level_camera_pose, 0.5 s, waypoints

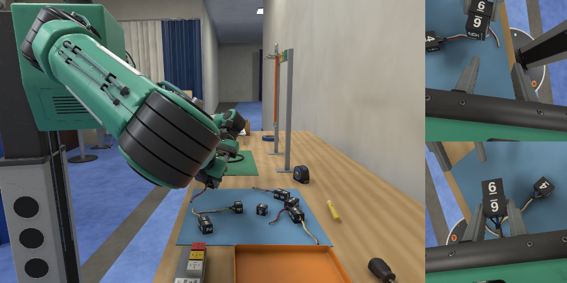R -13 309 846, 12 74 66, 88 22 -41, 29. L -9 300 942, -40 71 -58, -91 -22 36, 46. Base. Camera 415, -1 21 98, 100 2 0
R497577461512574566588522459029 L498575485460571442409478536046 B500500500

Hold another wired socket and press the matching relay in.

R517582444538575554579504439000 L502571492479589460409497541046 B501500500
